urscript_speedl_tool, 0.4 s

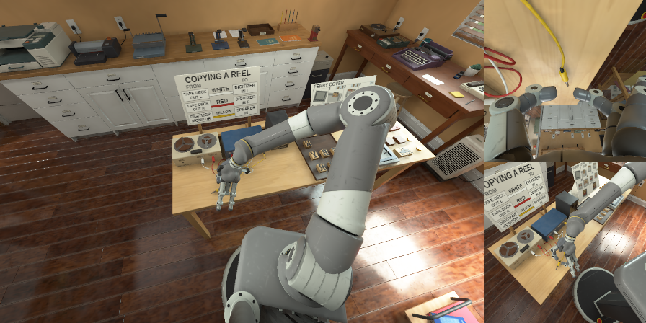R -115 767 379, -48 86 -18, 25 -6 -97, 27, tips 0 -26 158, 30 125 157, 0 24 160, -30 125 157. Camera 811, 0 82 57, 100 0 0

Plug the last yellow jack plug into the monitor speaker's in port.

speedl(in_tool([0.033, -0.008, 0.057, 0.01, 0.00, 0.02]), a=5)
rq_move(210)
set_thumb([0.000, 0.000, 0.000])
set_index([0.000, 0.000, 0.000])
set_middle([0.000, 0.000, 0.000])
set_ring([0.000, 0.000, 0.000])
